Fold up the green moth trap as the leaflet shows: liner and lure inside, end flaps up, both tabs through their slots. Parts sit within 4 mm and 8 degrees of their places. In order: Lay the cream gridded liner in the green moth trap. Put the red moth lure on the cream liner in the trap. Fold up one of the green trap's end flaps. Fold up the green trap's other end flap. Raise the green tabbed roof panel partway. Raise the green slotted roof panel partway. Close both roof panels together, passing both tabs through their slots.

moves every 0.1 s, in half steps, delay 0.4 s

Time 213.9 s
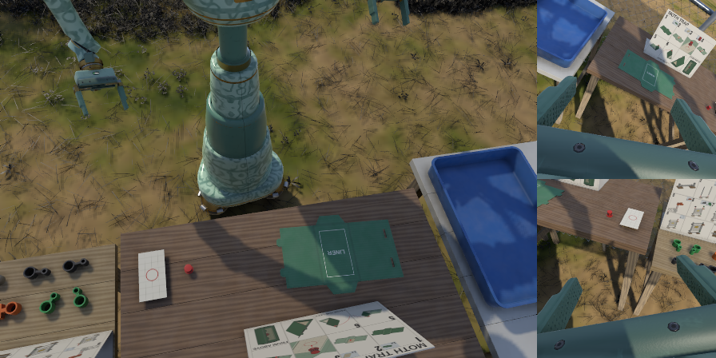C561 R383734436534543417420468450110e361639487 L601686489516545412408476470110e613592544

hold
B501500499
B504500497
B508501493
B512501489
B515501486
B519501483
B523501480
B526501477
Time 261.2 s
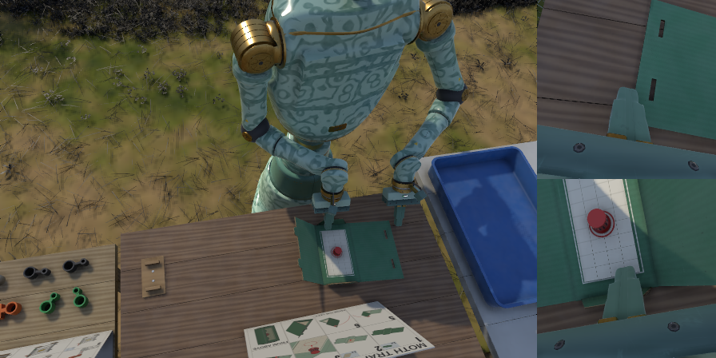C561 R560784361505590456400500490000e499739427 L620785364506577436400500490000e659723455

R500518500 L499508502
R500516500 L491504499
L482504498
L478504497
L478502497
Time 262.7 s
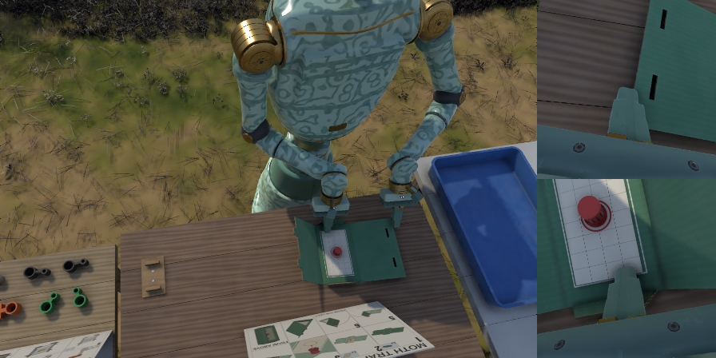C561 R561792361503589455400500492000e499739425 L618783363507577437400502491000e657724453

L447460494504502519500
L445470493507502533500
L439474491508502539500
L434476491508502539500
L436474492508502539500
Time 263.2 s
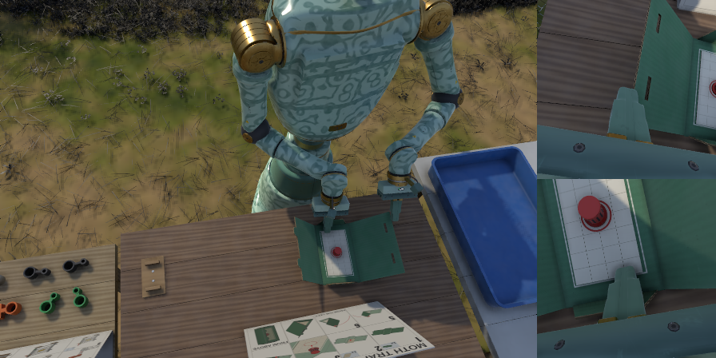C561 R561792361503589455400500492000e499739425 L611768362507577436400501490000e654725451

L436478492508500539500
L436486492508500539500
L447492494506500538500
L506508499508500536500e526490519
L565522507508502536500e560472539
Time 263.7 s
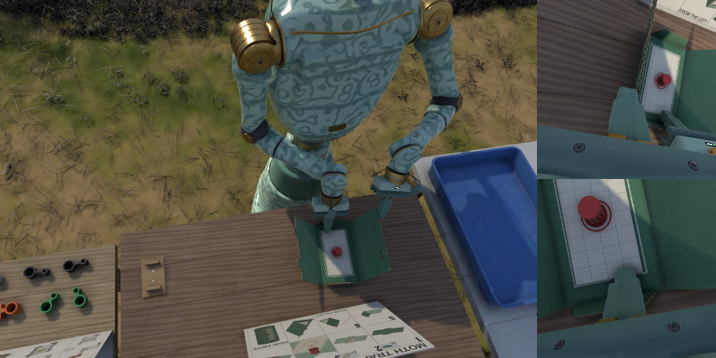C561 R561792361504589455400500492000e499739425 L597761361484580442404474491000e653725447

L594538509508502532500e567464544
L591552507505500525500e551468536
L580568505503498514500
R502512501 L567574503
R502498501501500498500 L541550496
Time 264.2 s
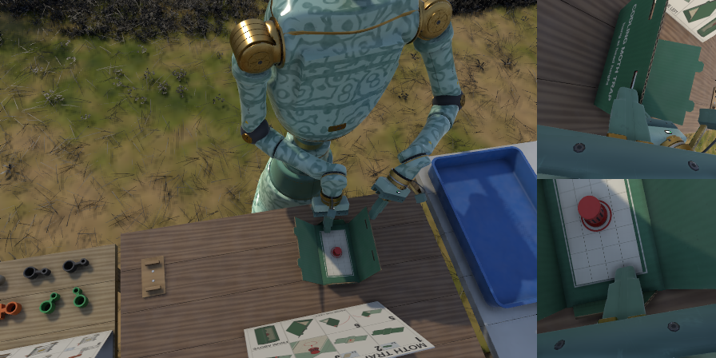C561 R561792361504589455400500492000e499739425 L592761361455573448420442487000e657723449

R502480501499500494500 L516520487
R496456502492502483500 L504504476
R489442510486506474500 L501502469
R477448521482508469500 L501502465
R467462529480508468511 L502502463
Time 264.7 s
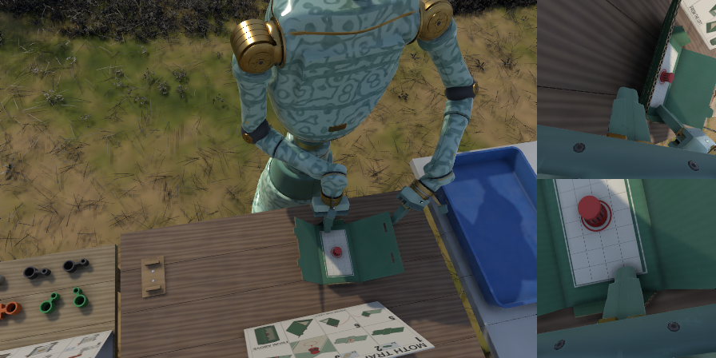C561 R561792361504589455400500492000e499739425 L611777361447568450427433485000e664719454

R457478534480508468500 L503502466
R453488536480508468521 L503502466
R446492527480506468500 L503502466
R444492516480506468509e418462542 L503502466
R444492502482508469500 L502502468
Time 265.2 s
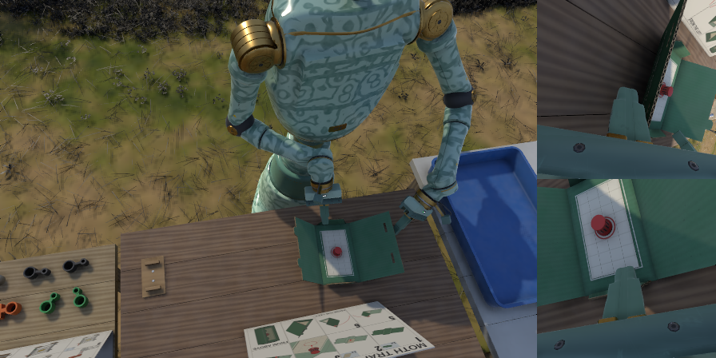C561 R557780365520580444402521496000e484738433 L612778353447569450427433485000e661719447

R449492493481508471510 L501502472
R459490490479508470500 L503502478
R469492489481506471500 L503502485
R482496495490504482500 L503500492
hold
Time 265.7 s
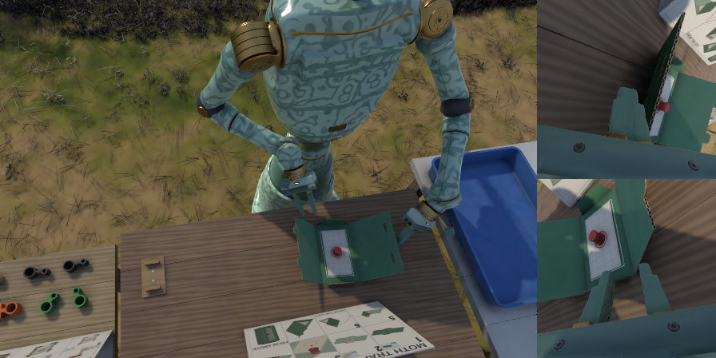C561 R543777370536561430412548496030e461729444 L612779344447569451427433485000e657720439

R500500500498500499500
hold
hold
R504504491
R509512479499502497497
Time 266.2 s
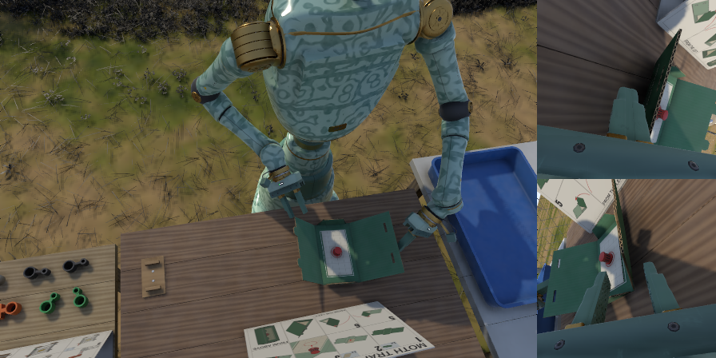C561 R536776369543545422423563494040e459725453 L613779340447569450427433485000e655720436

R513516473502502494500
R517516470502502494497
R516516472
R514514475500500500497
R511510479
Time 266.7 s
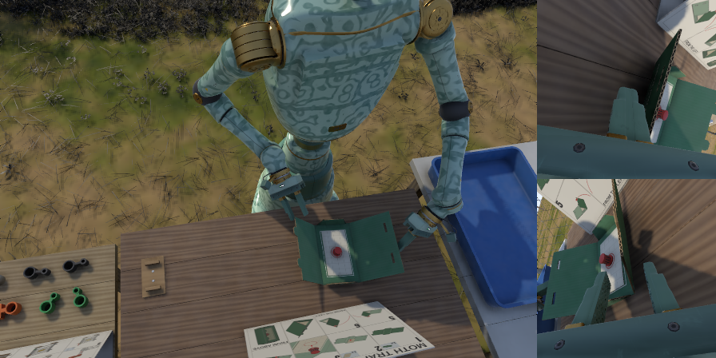C561 R537777366543544421424564493037e461727452 L613779340447569450427433485000e655720436

R507508486500500500497
R504504493
R501500498500500500497
hold
R499500502500500500497
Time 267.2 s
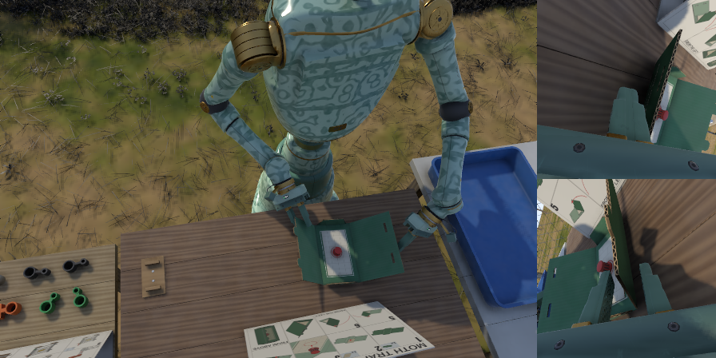C561 R541781359544543421425566494031e466731446 L613779340447569450427433485000e655720436

hold
R500500500500500500497
hold
R500498500500500500497
hold
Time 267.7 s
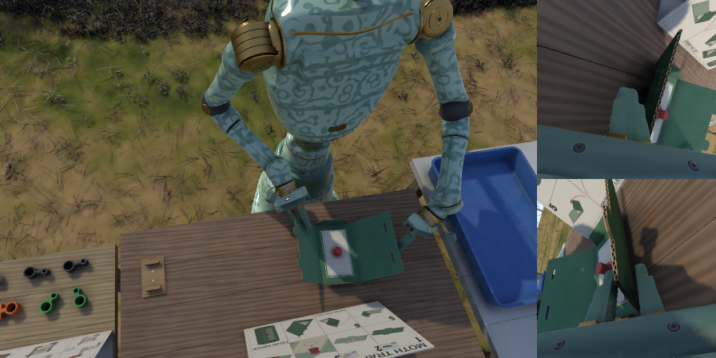C561 R541782358544543421425566494022e467731446 L613779340447569450427433485000e655720436

R500500500500500500497
hold
R500500500500500500497
hold
R499498502500500500497
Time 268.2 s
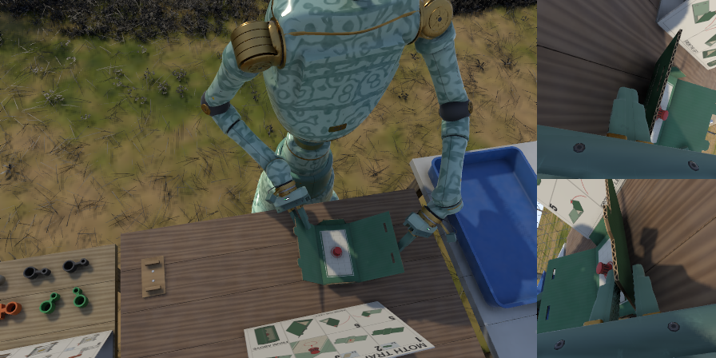C561 R541782358544543421425566494016e467731446 L613779340447569450427433485000e655720436

hold
R500500500500500500497
R500500500
hold
hold
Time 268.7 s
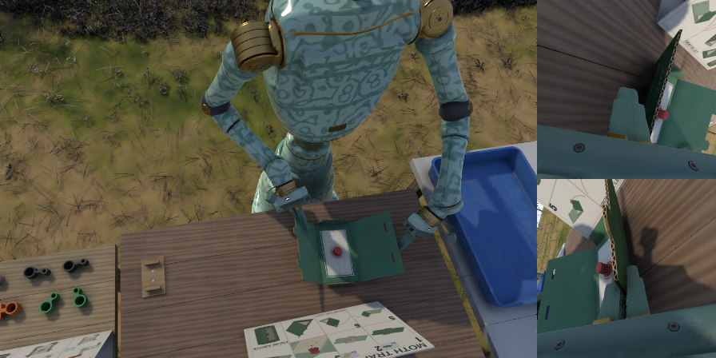C561 R541782358544543421425566494004e467731446 L613779340447569450427433485000e655720436

Re492498487
R500500500500500500505e476496468
Re466492449
Re466490442
Re469488437
Re472486436
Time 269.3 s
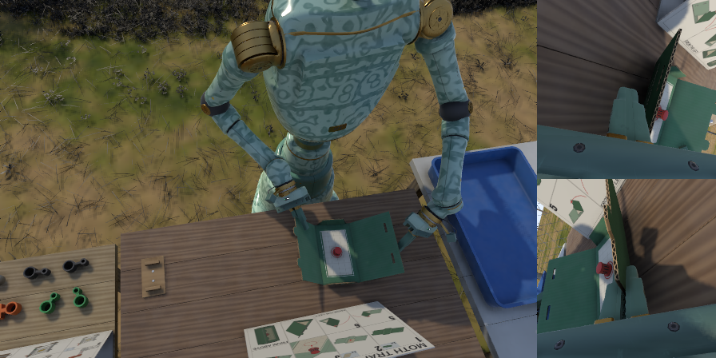C561 R541782358544543421425566494002e466731445 L613779340447569450427433485000e655719436

R502500501501498503500e483490453
R503502499500498507500e496498476
R506500502498500513500
R508498503499500521500 L500500500
R513496502499500528500 L495494497
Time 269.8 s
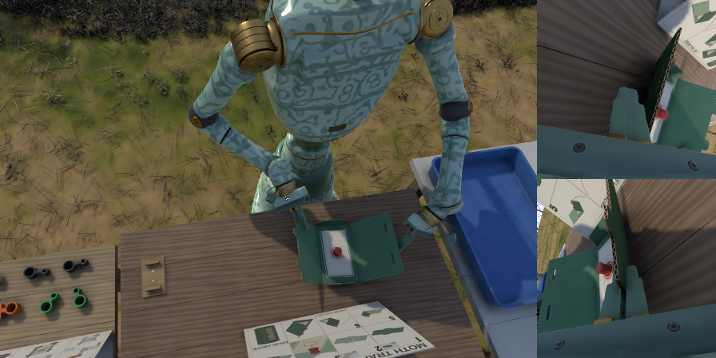C561 R541782358544543421425566495002e458728430 L613779340447569450427433485000e655719436

R516494501497500534505 L487486494500502500500
R518496502498500537500 L479478496
R518496502498500537500 L473472497
R518498502498500537500 L469470496
R518498502498498537500 L464472496
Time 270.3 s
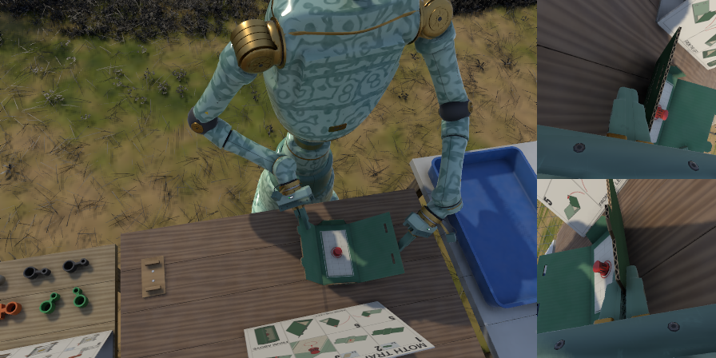C561 R543781358538548421417555494002e459729426 L613779340447569450427433485000e655719436

R518500502498498537500 L460474495
R519502503498500537500 L454476497
R519504503497500534500 L450480496
R519504503497498534500 L447486497
R519506503499498535500 L447494497
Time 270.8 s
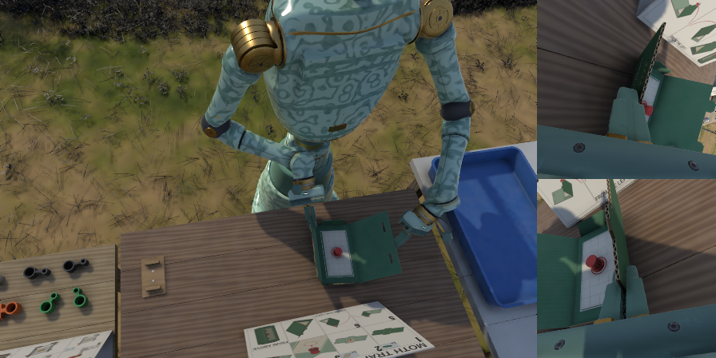C561 R547779359521555419404525493003e469734426 L605772339447569451427433486000e655718434

R521508501499498535500 L450494496
R519510503499498535500 L452498497
R518510502497498534500 L456502498
R518512502500498533500 L459506497
R518514502499498535500 L462508496
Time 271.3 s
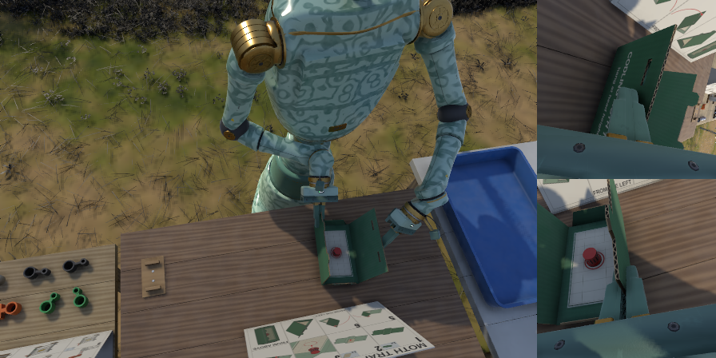C561 R552778359501557418400493493003e484738428 L593767338447569451427433486000e652719431

R517514504500498533500 L469508496
R517514504499498531500 L473510497
R512514503500498526500 L484508499
R509512504501498520500
R505510503501498513500 L497500501
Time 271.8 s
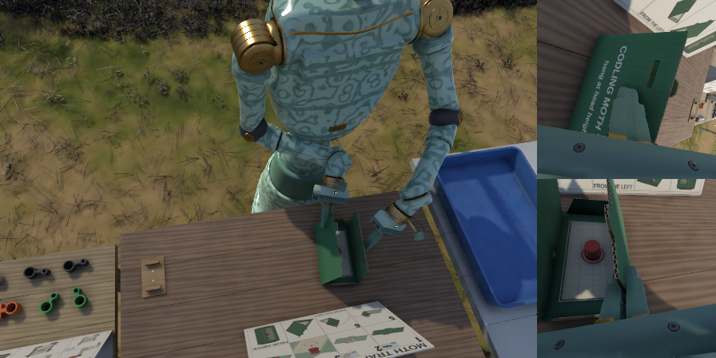C561 R557779359483552416408461494002e499739427 L582767337447569451427433486000e645721428

hold
R501506503
hold
hold
Re497500493 L494502498
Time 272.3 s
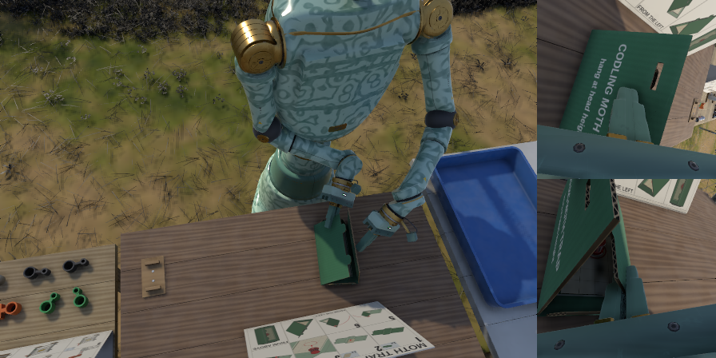C561 R560781359472545415419441495002e508738426 L578768337446569451427433486000e643722427

L484508499
L481510497
L487508498
R499504502502500497500 L491506499
R499504502503500495500 L491506499
R498504503503498492500 L490508501
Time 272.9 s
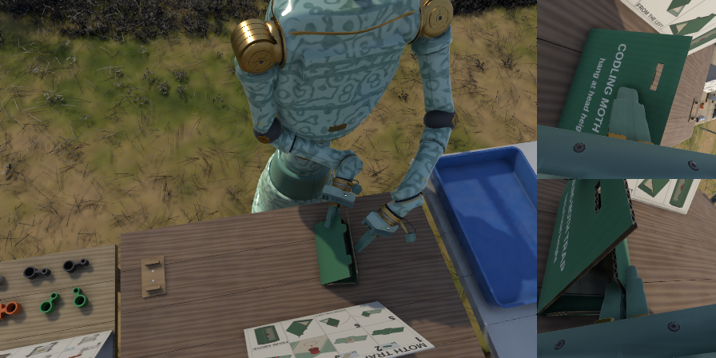C561 R560781359472545415420441495002e508738426 L577769337446568451427433486000e641722427

R498504503503498492500 L490508501
R499504502503498492500 L490510501
R499504502503498492500 L488510500
R499504502503498492500 L491508499
L491508499
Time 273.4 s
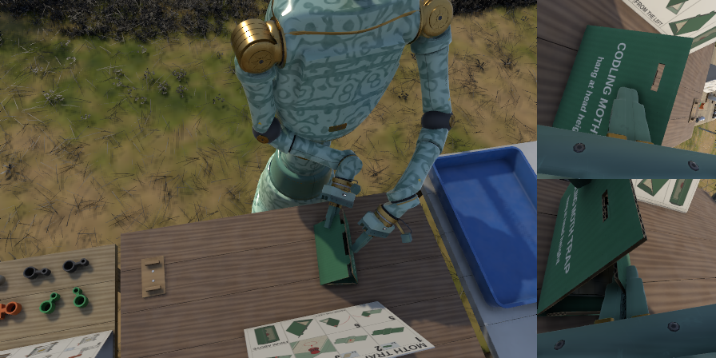C561 R560781359473546415418443495002e507738426 L575770337446568450427433486000e640723426

R501504503503498495500 L491508499
L489508498
hold
hold
R503504502 L503498499
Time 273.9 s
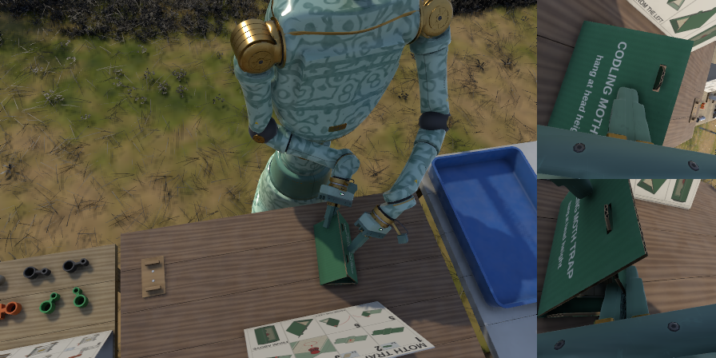C561 R559780359476548416415447495002e505738426 L573771337446568451427433486000e638723426

R503502502503498499518 L510490499
L509490501
R502500501
R499498502501500498500 L502500501
Re494500491
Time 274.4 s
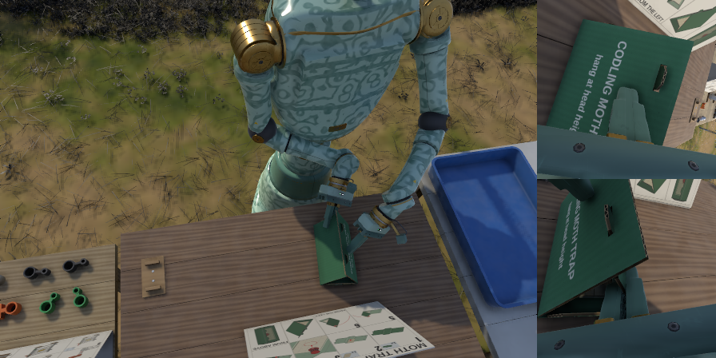C561 R559780359476548416414448495005e504738426 L572771337446569451427433486000e638723426

Re492498476
Re491498463
Re491496458
R501500506504502501500e498496470 L511492502
R500498519513508502500 L530480505e523496513
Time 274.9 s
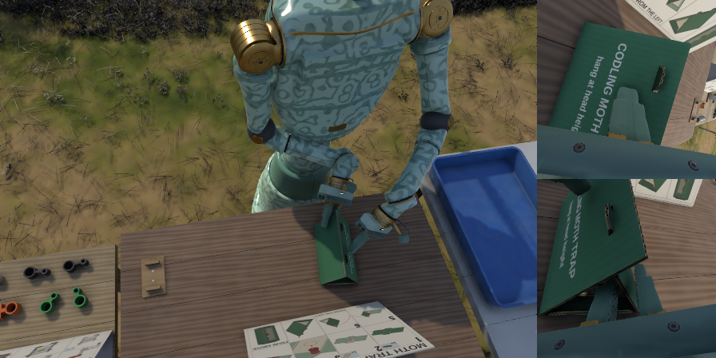C561 R559780360477549416414449494020e504739425 L573770337446569451427433486000e639723426

R502494537523514501500 L551468514e541492522
R504488553529518502500 L565460525
R504488548525516502500e528500530 L557464526
R502492525513508502500e510500492 L529482514
Re497498467 L505496503
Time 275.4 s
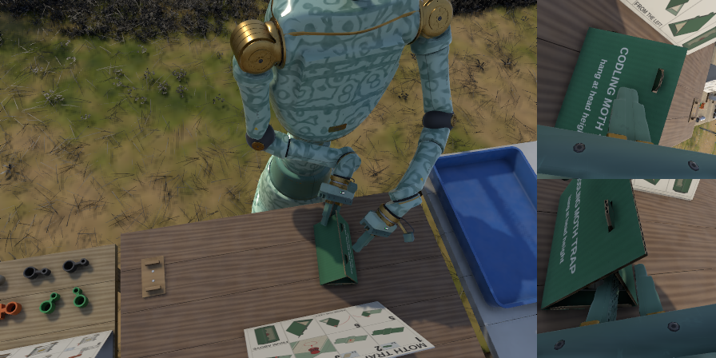C561 R559780361475552419414449494020e503738419 L576768337447569451427433486000e641723427

R498500499e494496462 L498500499500500500520
R495500511509506501500e503498485 L516490513
R495496526523512501500 L538476530500500500540
R487496523523508498500 L546472535
R473498509512498493503 L539478532
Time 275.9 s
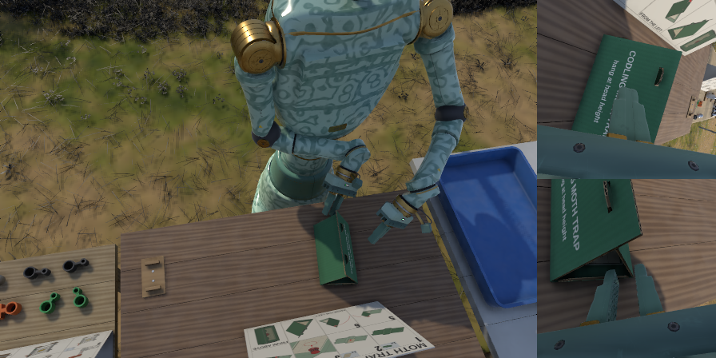C561 R560778370467565431414449494020e507738422 L587762341447569451427433486000e651720432

R450500496504488486500 L521486519
R433500492504480479508 L506494506
R427498491505476474500
R429498492505476474506
R432498494505478474500
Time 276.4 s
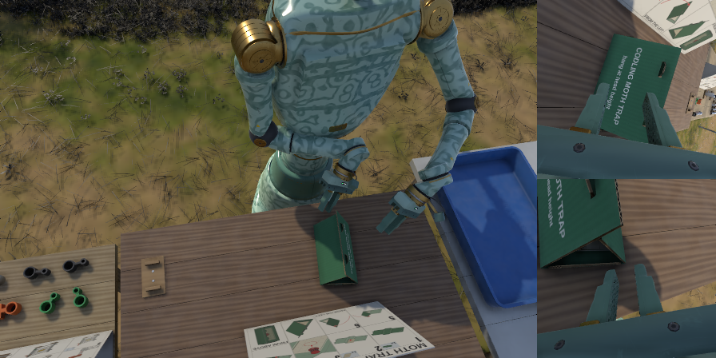C561 R555777373467574441412453489023e505738422 L596757348447569450427433486040e659717438

R438498496504478476505
R448498495505476477500
R460498495506476476500
R477498499505484482500
hold
